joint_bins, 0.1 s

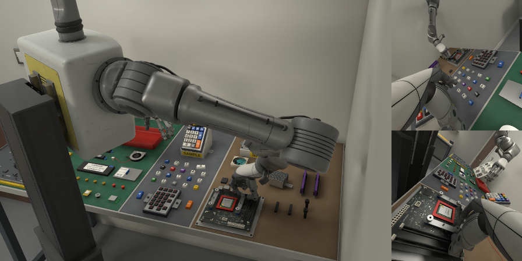R joints 44 68 -83 116 96 -36 -65, 419 -247 34, 1 1 -100, -23 97 1, 10, tips 17 32 122, 18 70 123, 7 47 80, -11 44 71. L joints 27 72 -65 139 58 -42 -11, 379 192 133, 0 0 -100, -14 99 0, 104, tips 9 10 133, 25 -112 135, 7 -113 135, -11 -113 131. Torso joints 906. Base. Camera -306 -903 880, 54 67 -51, 75 -66 -7

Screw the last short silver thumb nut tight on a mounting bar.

135 118 128 119 134 99 96 25 128 128 128 128 128 128 128 128 128 128 128 128 128 128 128 128 128 128 128 255 128 128 128 128 128 128 128 128 128 128 128 128 128 128 128 128
